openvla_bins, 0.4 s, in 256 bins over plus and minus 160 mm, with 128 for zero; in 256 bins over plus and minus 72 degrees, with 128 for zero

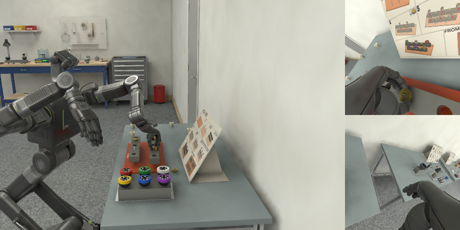R -303 85 1166, 1 96 27, 72 18 -67, 96, tips 15 -12 123, 21 106 124, 4 106 125, -13 107 122, -28 104 102. L -102 174 1711, 0 97 26, -62 21 -76, 21, tips 15 -29 124, 24 -66 125, 5 -65 124, -10 -40 62, -21 -39 56. Base. Camera 706, -1 -97 -26

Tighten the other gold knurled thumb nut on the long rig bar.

128 128 128 128 128 128 255 128 128 128 128 128 128 128 128 128 128 128 128 128 128 128 128 128 128 128 209 150 16 128 126 126 127 129 128 128 129 128 128 128 126 128 128 127 128 128 128
